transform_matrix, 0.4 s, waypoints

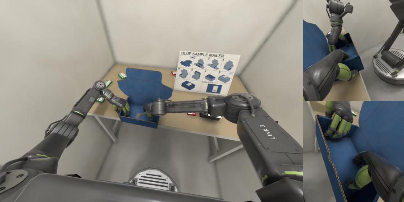R 464 75 16, 0 1 -100, 84 54 1, 70, tips 15 4 124, 21 89 125, 4 89 124, -12 90 122, -28 92 108. L 439 240 26, -28 -16 -95, 7 98 -19, 5, tips 14 -39 123, 21 -59 124, 4 -60 123, -13 -61 120, -27 -67 109. Base. Head 7 49. Camera 96 9 585, 66 8 -75, 12 -99 0
right matrix: -0.541 0.841 0.003 0.464 0.841 0.541 0.006 0.075 0.003 0.006 -1.000 0.016; gripper: 0.070; thumb: 0.015 0.004 0.124; index: 0.021 0.089 0.125; middle: 0.004 0.089 0.124; ring: -0.012 0.090 0.122; little: -0.028 0.092 0.108
left matrix: -0.957 0.068 -0.281 0.439 0.117 0.980 -0.161 0.240 0.265 -0.187 -0.946 0.026; gripper: 0.005; thumb: 0.014 -0.039 0.123; index: 0.021 -0.059 0.124; middle: 0.004 -0.060 0.123; ring: -0.013 -0.061 0.120; little: -0.027 -0.067 0.109
base: 0.000 0.000 0.000
head: 0.117 0.850

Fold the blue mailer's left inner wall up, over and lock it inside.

right matrix: -0.544 0.839 -0.011 0.459 0.839 0.544 -0.005 0.073 0.002 -0.012 -1.000 0.001; gripper: 0.068; thumb: 0.015 0.005 0.124; index: 0.021 0.088 0.125; middle: 0.004 0.088 0.125; little: -0.028 0.093 0.108
left matrix: -0.865 0.047 -0.499 0.440 0.124 0.985 -0.123 0.239 0.485 -0.168 -0.858 0.019; gripper: 0.000; thumb: 0.017 -0.057 0.117; index: 0.021 -0.052 0.122; middle: 0.004 -0.058 0.123; ring: -0.013 -0.061 0.121; little: -0.029 -0.064 0.109
